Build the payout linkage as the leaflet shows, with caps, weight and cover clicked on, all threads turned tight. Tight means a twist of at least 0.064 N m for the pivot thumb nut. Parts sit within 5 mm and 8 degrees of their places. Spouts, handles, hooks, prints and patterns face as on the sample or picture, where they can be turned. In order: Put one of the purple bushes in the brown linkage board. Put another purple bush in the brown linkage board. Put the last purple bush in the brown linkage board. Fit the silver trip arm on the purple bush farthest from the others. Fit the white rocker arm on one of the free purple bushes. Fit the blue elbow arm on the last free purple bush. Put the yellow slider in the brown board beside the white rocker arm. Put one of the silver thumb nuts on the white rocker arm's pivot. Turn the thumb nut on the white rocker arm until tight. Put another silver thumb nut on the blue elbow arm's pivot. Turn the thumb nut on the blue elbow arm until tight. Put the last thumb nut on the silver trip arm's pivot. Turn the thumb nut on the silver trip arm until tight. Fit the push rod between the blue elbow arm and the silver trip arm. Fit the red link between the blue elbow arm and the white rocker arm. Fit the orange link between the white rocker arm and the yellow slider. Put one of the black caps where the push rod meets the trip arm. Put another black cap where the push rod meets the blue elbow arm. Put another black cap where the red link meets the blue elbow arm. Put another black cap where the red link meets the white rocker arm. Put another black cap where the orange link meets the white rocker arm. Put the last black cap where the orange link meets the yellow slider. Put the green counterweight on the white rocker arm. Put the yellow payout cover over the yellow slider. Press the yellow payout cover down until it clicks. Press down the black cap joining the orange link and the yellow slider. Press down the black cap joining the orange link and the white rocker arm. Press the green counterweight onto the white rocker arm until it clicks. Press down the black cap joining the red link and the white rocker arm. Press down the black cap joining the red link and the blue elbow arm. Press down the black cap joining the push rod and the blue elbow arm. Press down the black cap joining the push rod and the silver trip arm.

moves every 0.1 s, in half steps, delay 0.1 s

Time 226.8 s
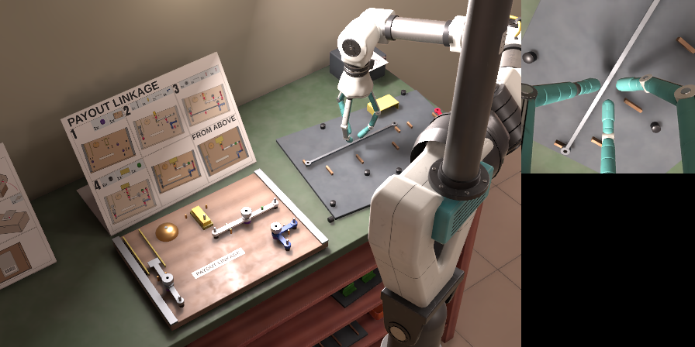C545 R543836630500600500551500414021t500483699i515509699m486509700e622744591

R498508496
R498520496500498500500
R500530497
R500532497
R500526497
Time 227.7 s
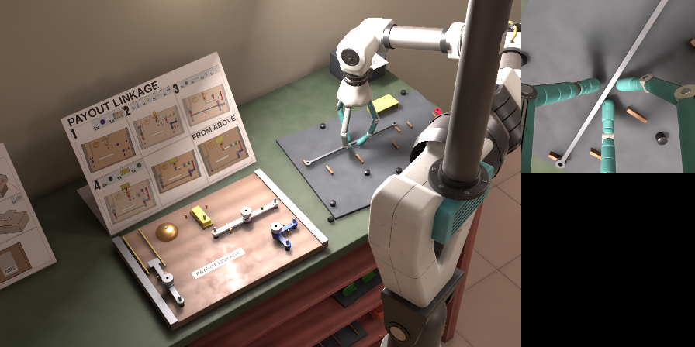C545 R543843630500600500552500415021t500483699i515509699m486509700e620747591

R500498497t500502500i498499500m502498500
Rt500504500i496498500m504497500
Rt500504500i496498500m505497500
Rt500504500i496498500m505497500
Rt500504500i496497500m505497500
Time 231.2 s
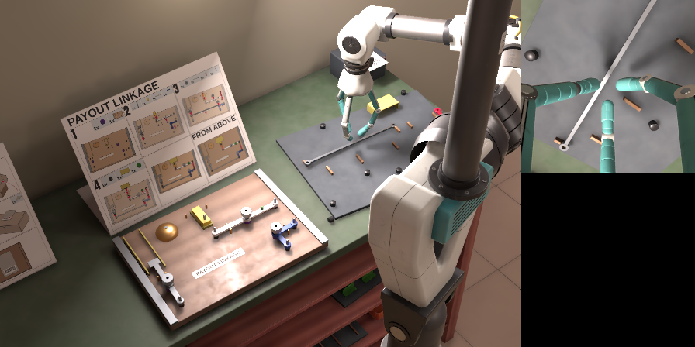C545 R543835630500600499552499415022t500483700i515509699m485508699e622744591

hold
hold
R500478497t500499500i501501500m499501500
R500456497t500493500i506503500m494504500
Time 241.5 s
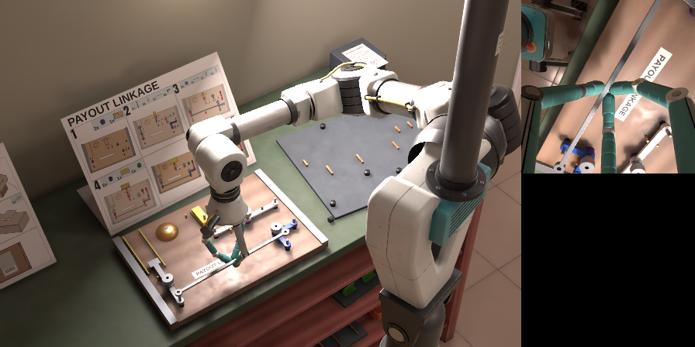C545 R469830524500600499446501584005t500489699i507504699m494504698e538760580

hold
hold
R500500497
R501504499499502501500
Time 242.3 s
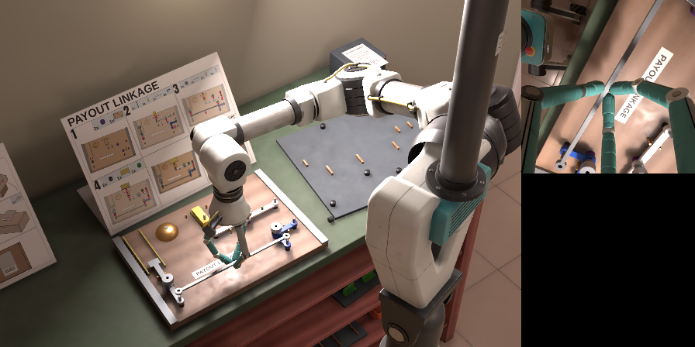C545 R469831524498600497447501585005t500489699i507504699m494504699e540761581

R500512497
R500510497
R498506496
R498506496
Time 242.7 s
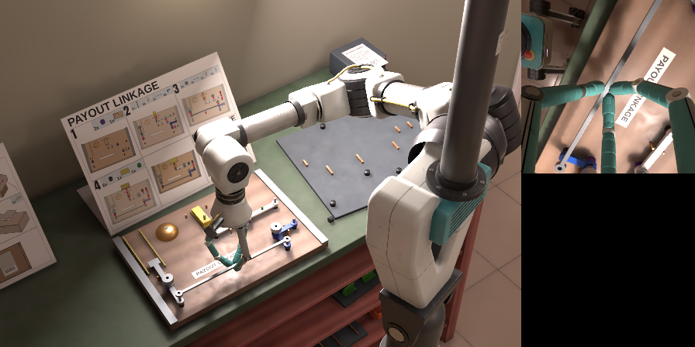C545 R469833524497600496448502585005t500489699i507504699m494504699e542762581

R498508496503500497500
R498510496
R500510497503500494500
hold
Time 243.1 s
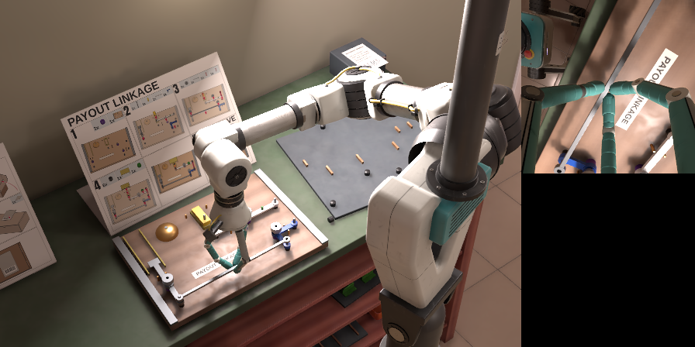C545 R469835524498600497448502585005t500489699i507504699m494504699e541763580

R500502497
hold
hold
hold
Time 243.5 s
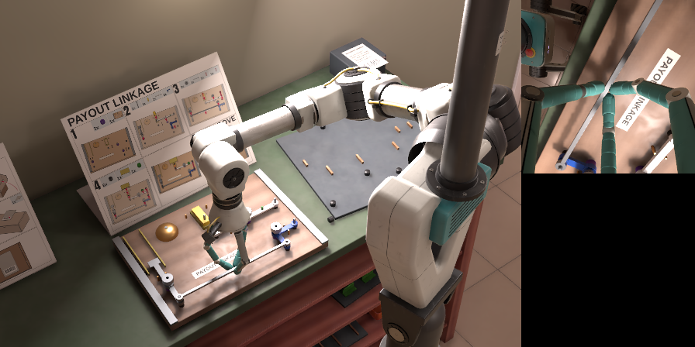C545 R469836524500600497448502585005t500489699i507504699m494504699e540763580

R500502497
R500508497t500504499i500498500m501497499
Rt500501500i500499500m500499500
Rt500499500i501500500m499500500
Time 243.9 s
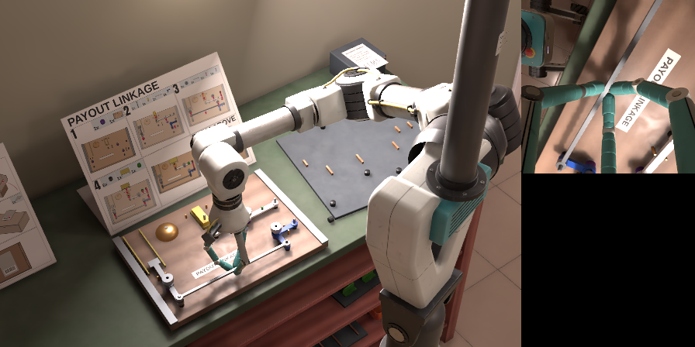C545 R469837524500600497448502585005t500489700i507504699m494504699e540763579

Rt500499500i501501500m498501500
Rt500498500i502501500m498501500
Rt500498500i503501500m497501500
Rt500497500i504502500m496502500
Ri504502500m495502500
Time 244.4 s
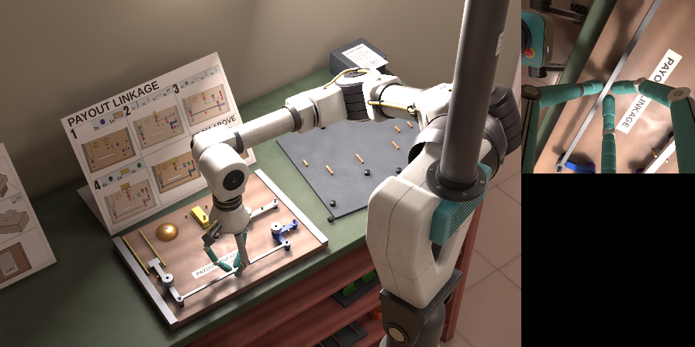C545 R469837524500600497448502585011t500486700i509505699m491506699e541763579

hold
Ri502501501
R501496499
R503486497
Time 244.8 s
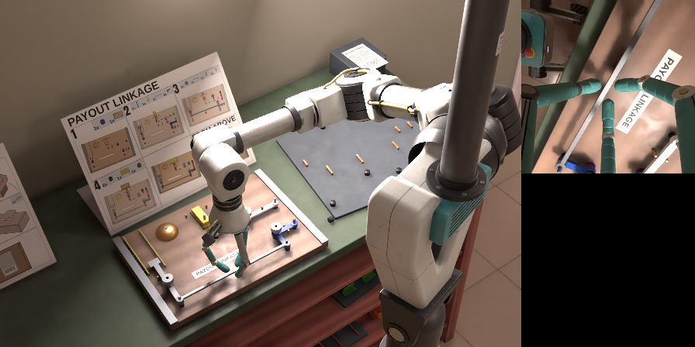C545 R469837524500600497448502585019t500484700i514508699m487508699e541763579

R501468496
R500444497506500500500
R498428496507500498500
R500440494507500498500
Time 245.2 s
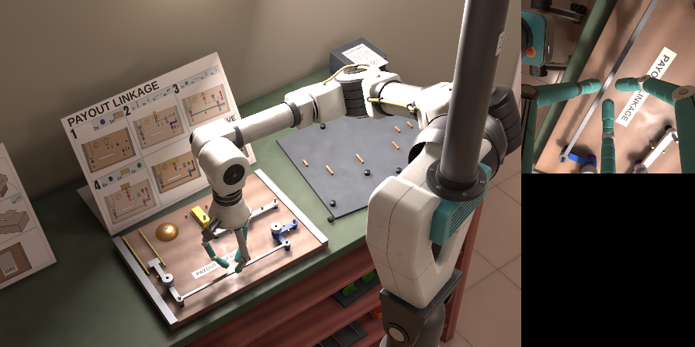C545 R469832525499600498448501585019t500484700i514508700m487508699e540762580

hold
hold
hold
hold
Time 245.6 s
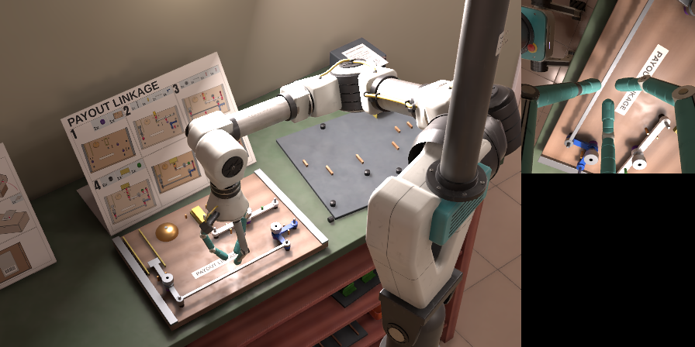C545 R469826524500600500448500585019t500484700i514508700m487508699e537758580

hold
hold
R501498499
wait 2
Rt500496501i504502501m496502502
Rt500477505i520512505m479512506
Rt500450505i544526505m455526506
Rt500437499i557533499m443533499
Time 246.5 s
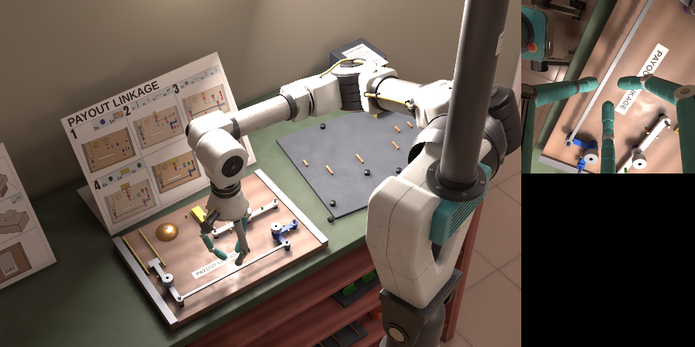C545 R469826524500600500448500585026t500480701i517510701m483510701e537758580

Rt500449494i546526494m455526494
hold
hold
hold
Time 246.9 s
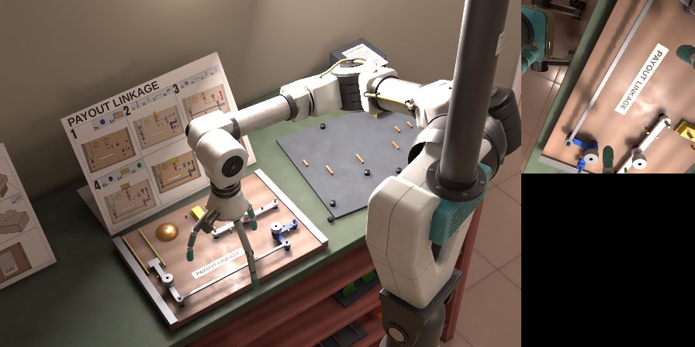C545 R469826524500600500448500585175t500405700i582547700m419547701e537758580

hold
R514490511500506500500t500505500i495497500m504498500
R532482527500512500500t500511500i490495500m509495500
R560480553500520500500t500511500i490495500m509495500
R581486574500524500500t500511499i491495499m508495499
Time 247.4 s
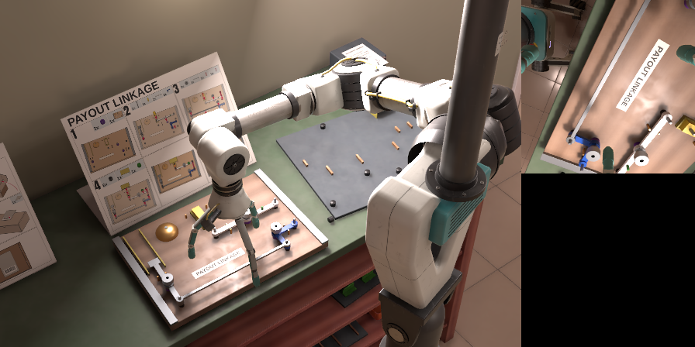C545 R471825526500600500450500587166t500411700i577545700m423545700e540757582

R603494592500530500500t500511500i491494500m508495500
R618498606500532500500t500512500i490494500m509495500
R625498612501536499500t500513500i490494500m510495500
R628498615501538499500t500512500i490494500m509495500
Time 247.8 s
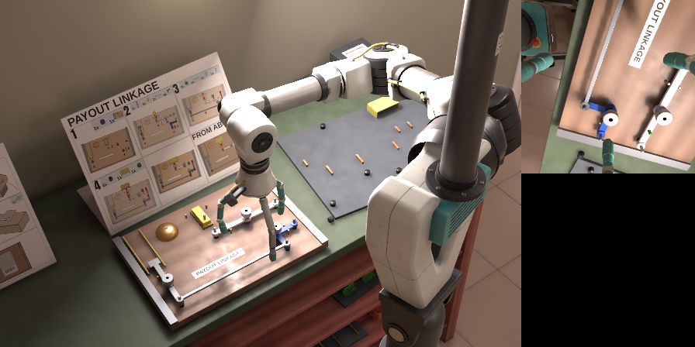C545 R486823540499600500464500593136t500426700i564537700m434538700e559755591

R626498614501542499500t500512500i490494500m509495500
R626498614501544499500t500512500i490494500m509494500
R626498614500546500500t500512500i490494500m509494500
R626496614499546499500t500512500i490494500m509494500
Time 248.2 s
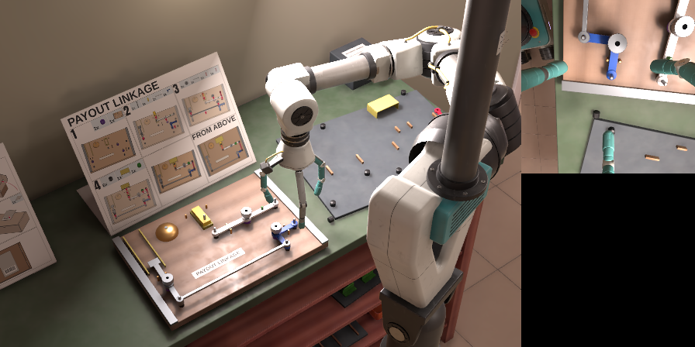C545 R507824560500600501486499599105t500444699i551529700m447531700e587750597

R625496615499548499500t500512495i490494500m510495500
R625498615501548499500t500512484i490494491m510495500
R625498615501550499500t500512473i489494480m510494491
R626498614501550499500t500511476i490494471m510494481
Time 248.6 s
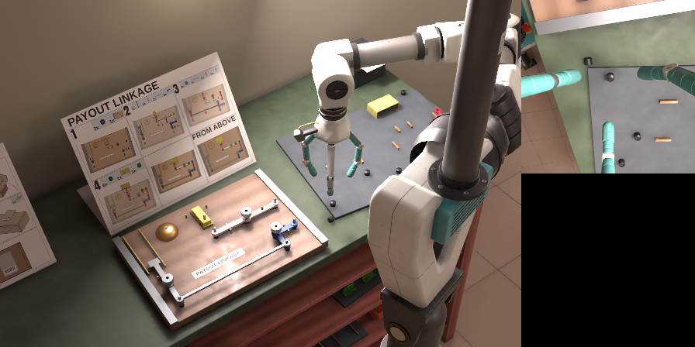C545 R528823579500600500513500599072t500461692i536521697m459524700e614741595

R626496614501552499500t500511487i491495479m510494471
R626496614500552500500t500510496i492495490m509495478
R625496615500552500500i492496498m508495489
R626498617500550500500t500504499i495497499m508495497
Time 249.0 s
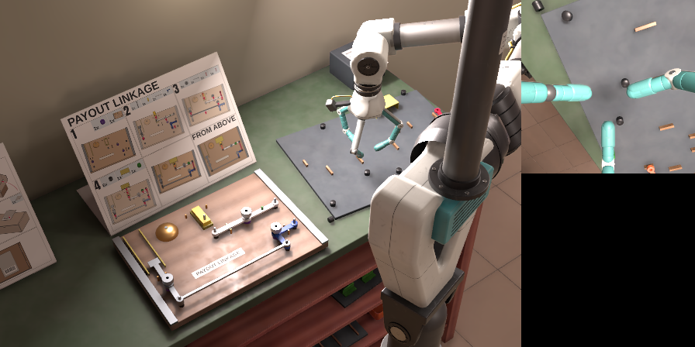C545 R548823599500600500542500591039t500477668i523513668m475514670e634730588

R625498615501550499500t500502499i498499499m503499499
R626498614501548499500t500504498i498499498m503499498
R626500614501548499500t500501500i499500500m501500500
R628504615503546500500t500501499i497499499m503498499
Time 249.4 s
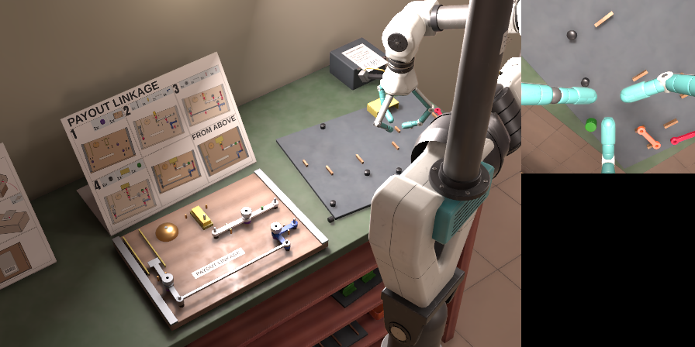C545 R567824616500600499563500578028t500481667i518510667m481511667e644721581

R625512615503544500500t500498501i500500501m501499501
R625522613503542500500
R615536606501538499500
R606550595501536499500
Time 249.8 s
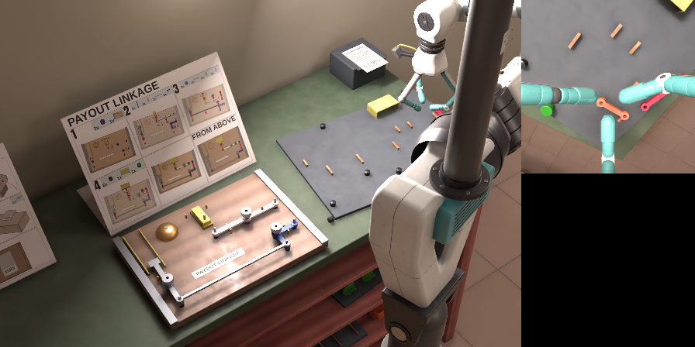C545 R590826638500600499583500556026t500481667i516510667m483510667e647718578

R581564574501532499500
R560570554503530500500
R533564529503526500500
R519552512503522500500
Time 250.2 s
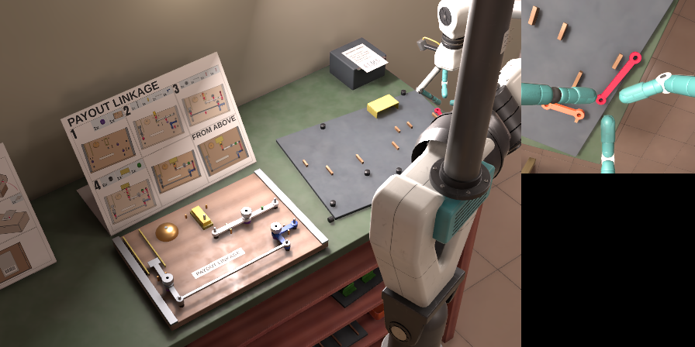C545 R605836652500600499592500539026t500481667i516510667m483510667e644723581

R507530501501514499500
hold
R498502496
R498498496
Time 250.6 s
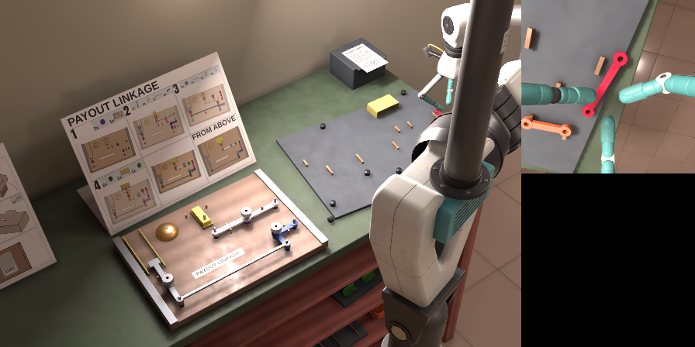C545 R608843654501600499596500529026t500481667i516510667m483510667e642726583

hold
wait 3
R498494496
hold
hold
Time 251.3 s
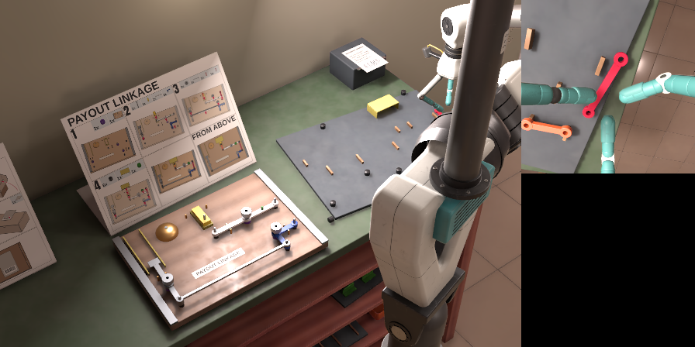C545 R607843654501600500596499529026t500481667i516510667m483510667e642726583

hold
hold
R500508497501500501500
R498518496
R498528496
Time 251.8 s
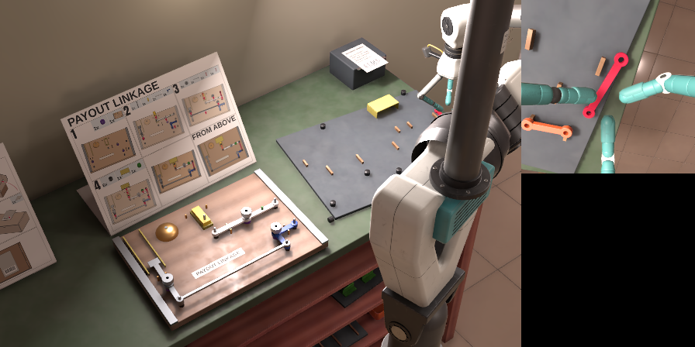C545 R607843654500600500596500529026t500481667i516510667m483510667e642726583

R498528496
R500528497
R500528497
R500524497
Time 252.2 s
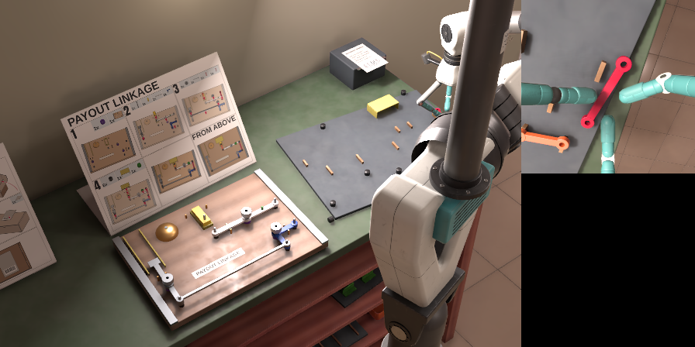C545 R607848654500600500596500530026t500481667i516510667m483510667e641728583

R500518494
R501510496
hold
R500498497
